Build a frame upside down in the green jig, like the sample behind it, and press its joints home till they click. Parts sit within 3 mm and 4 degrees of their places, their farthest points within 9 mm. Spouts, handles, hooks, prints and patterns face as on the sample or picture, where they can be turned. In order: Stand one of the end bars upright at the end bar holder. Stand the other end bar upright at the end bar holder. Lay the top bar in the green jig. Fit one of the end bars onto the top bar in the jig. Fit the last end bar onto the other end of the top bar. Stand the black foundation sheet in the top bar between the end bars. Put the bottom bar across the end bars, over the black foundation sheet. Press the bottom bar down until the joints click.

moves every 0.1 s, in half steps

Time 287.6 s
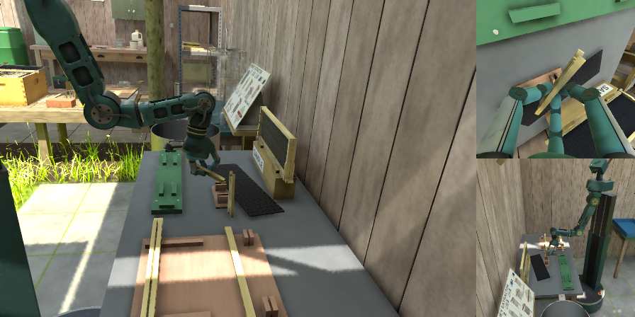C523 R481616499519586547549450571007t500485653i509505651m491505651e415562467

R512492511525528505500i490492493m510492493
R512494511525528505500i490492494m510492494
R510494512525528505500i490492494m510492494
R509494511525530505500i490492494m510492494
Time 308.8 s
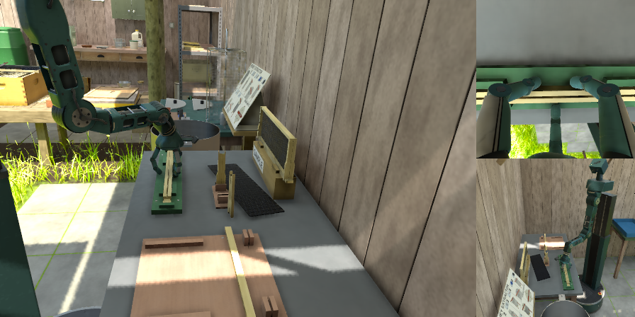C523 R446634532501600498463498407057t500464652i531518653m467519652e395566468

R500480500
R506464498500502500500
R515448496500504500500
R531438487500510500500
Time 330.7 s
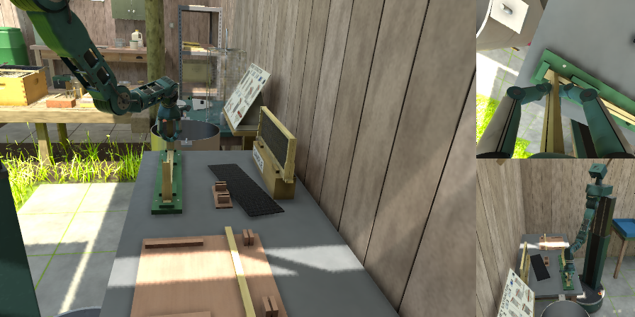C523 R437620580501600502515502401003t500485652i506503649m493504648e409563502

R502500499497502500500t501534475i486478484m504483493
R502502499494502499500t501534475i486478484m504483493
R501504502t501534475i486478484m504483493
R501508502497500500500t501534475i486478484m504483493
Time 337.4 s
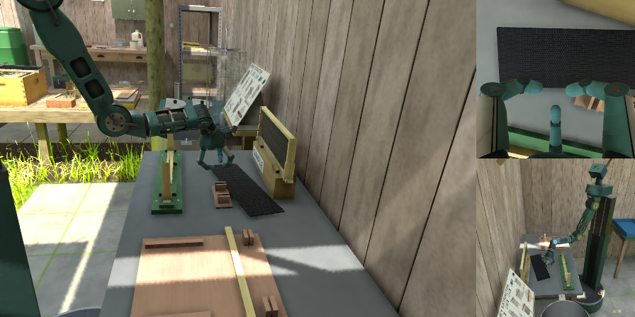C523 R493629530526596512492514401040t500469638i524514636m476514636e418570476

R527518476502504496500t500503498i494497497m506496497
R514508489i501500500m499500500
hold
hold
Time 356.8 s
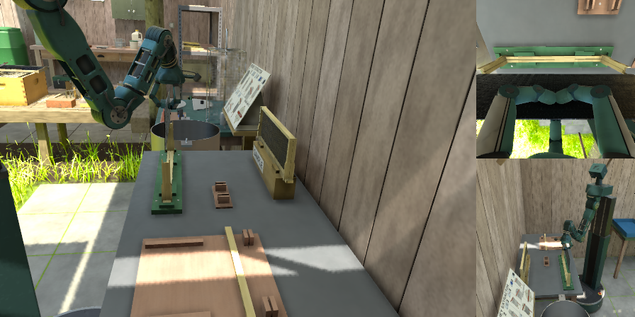C523 R445578533494600496464494407002t500492630i507504631m489506633e413569487

R498514501
hold
hold
hold
hold
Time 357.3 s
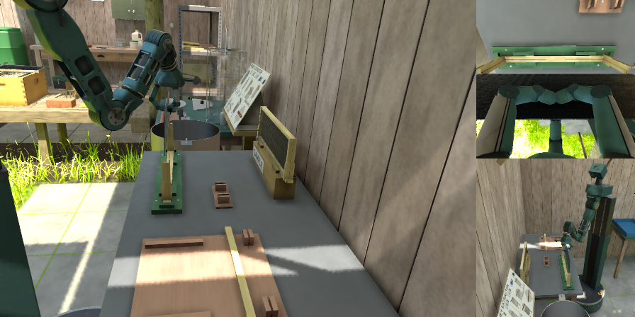C523 R445579533494600496464494407002t500492630i507504631m489506633e412569486

hold
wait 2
R502500499498500501500
R503502500
R504504499
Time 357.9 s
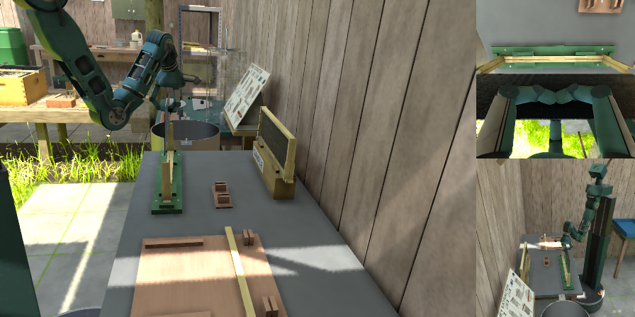C523 R446580533493600495464493407002t500492630i507504631m489506633e412569486

hold
R502502499
R500502500
R500508500
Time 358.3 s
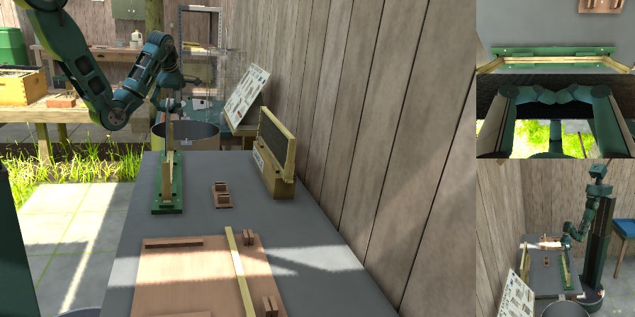C523 R446581533493600495464493407002t500492630i507504631m489506633e412569486

R500512500
R500512500
R500510500
R500506503
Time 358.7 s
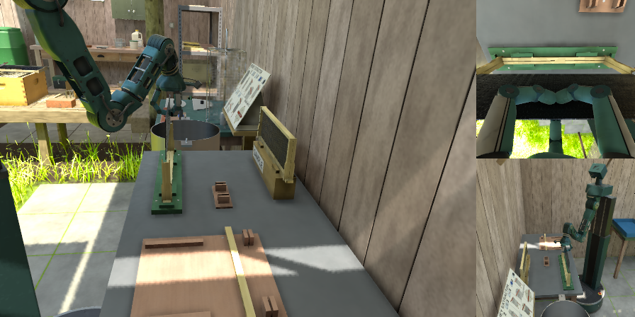C523 R446583533493600495464493407002t500492630i507504631m489506633e411570485

hold
R500504503
R500510500
R500516500
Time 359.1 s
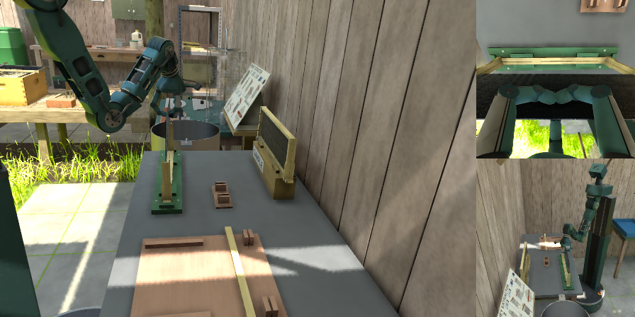C523 R446585533493600495464493407002t500492630i507504631m489506633e410570484

R500518500
R498512501
hold
hold
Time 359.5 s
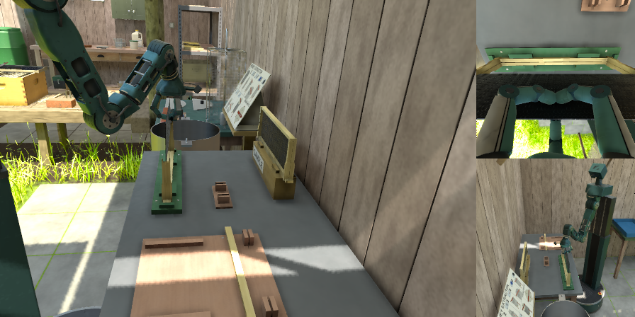C523 R446587533493600495464493407002t500492630i507504631m489506633e409571483

hold
R500506500
R499516498502500499500
R499530496506500498500
R499542496506500498500
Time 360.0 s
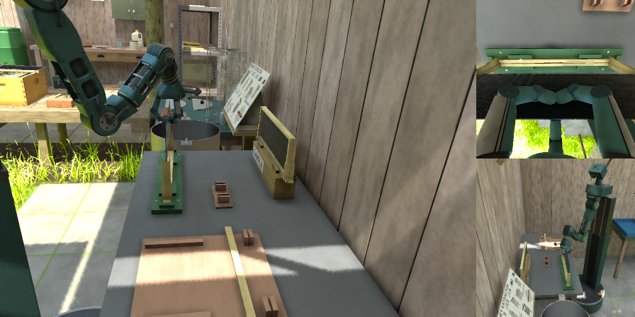C523 R446590533494600497464495407002t500492630i507504631m489506633e407572480

R497552497
R499560498502502499500
R500564500
R500562500
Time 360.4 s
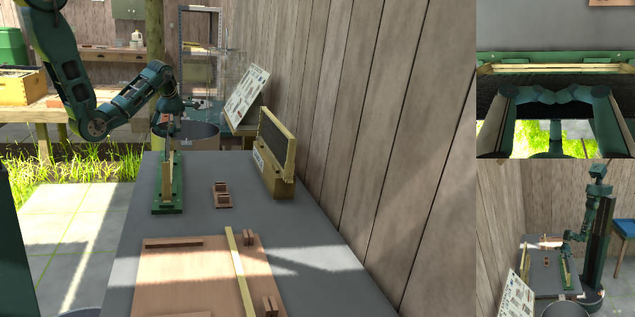C523 R446603532495600498463496407002t500492630i507504631m489506633e401574474

R500552500
R500542500
R500532500
R500522500
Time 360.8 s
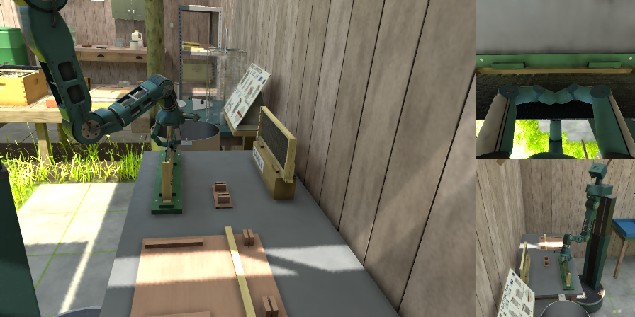C523 R446613532495600498463496407002t500492630i507504631m489506633e399575472

R500512500
R500506500
hold
hold
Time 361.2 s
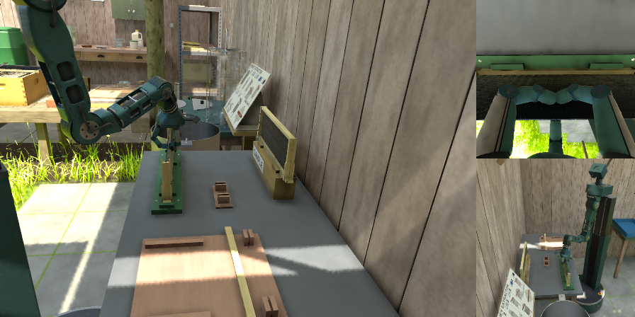C523 R446614532495600499463497407002t500492630i507504631m489506632e398575471

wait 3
Rt500503499i490494493m510494493
R500506500t500491510i504502510m500500508
Rt500461524i532518524m471517523
Rt500437524i551530524m449530523
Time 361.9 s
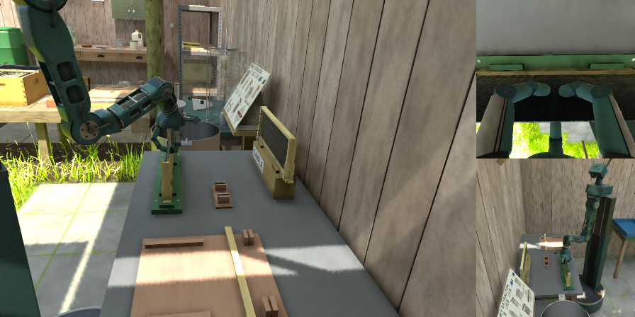C523 R446615532495600499463497407039t500470649i522513649m476514650e398575471

Rt500444513i554531512m448530513
Rt500459499i536521499m462522498
Rt500480496i522513495m481511495
hold
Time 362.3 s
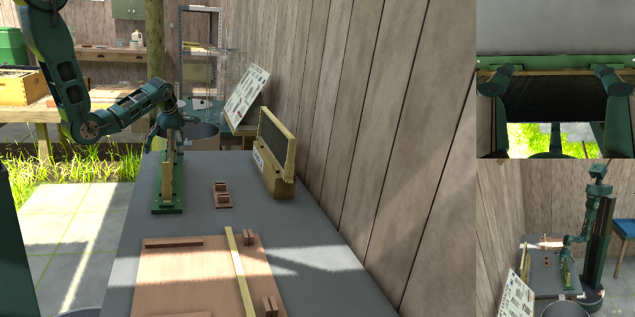C523 R446615532495600498463497407142t500419654i567539654m431540654e398575471

hold
R500488500t500508499i496497499m503498499
R500472500t500514500i490494500m509495500
R500450500t500513499m509495499
